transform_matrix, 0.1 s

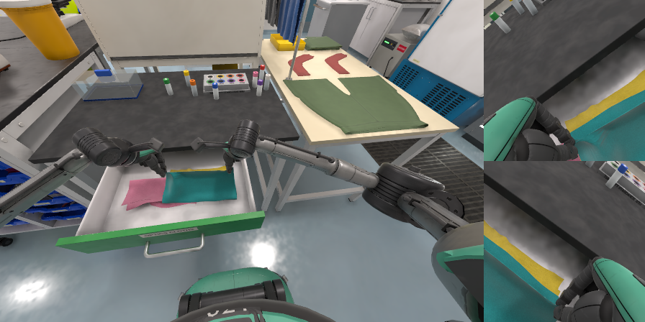R 476 -22 801, -15 9 -98, 99 5 -15, 0, tips 14 42 125, 16 54 126, 6 45 63, -10 43 56, -22 42 51. L 489 199 802, -14 -9 -99, -99 6 13, 0, tips 17 -40 126, 20 -52 126, 6 -45 63, -10 -43 56, -22 -42 51. Base. Head -8 42. Camera 154 -11 1249, 61 -10 -78, -14 -99 2
right matrix: -0.034 0.988 -0.150 0.476 0.995 0.048 0.088 -0.022 0.094 -0.146 -0.985 0.801; gripper: 0.000; thumb: 0.014 0.042 0.125; index: 0.016 0.054 0.126; middle: 0.006 0.045 0.063; ring: -0.010 0.043 0.056; little: -0.022 0.042 0.051
left matrix: -0.046 -0.990 -0.136 0.489 -0.994 0.060 -0.094 0.199 0.101 0.131 -0.986 0.802; gripper: 0.000; thumb: 0.017 -0.040 0.126; index: 0.020 -0.052 0.126; middle: 0.006 -0.045 0.063; ring: -0.010 -0.043 0.056; little: -0.022 -0.042 0.051
base: 0.000 0.000 0.000
head: -0.138 0.733

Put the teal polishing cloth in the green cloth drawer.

right matrix: -0.037 0.992 -0.123 0.486 0.994 0.049 0.093 -0.021 0.098 -0.119 -0.988 0.788; thumb: 0.017 0.058 0.119; index: 0.020 0.034 0.119; little: -0.021 0.042 0.051
left matrix: -0.050 -0.994 -0.101 0.501 -0.994 0.059 -0.090 0.199 0.096 0.096 -0.991 0.790; thumb: 0.016 -0.060 0.119; index: 0.019 -0.034 0.118; ring: -0.011 -0.043 0.056
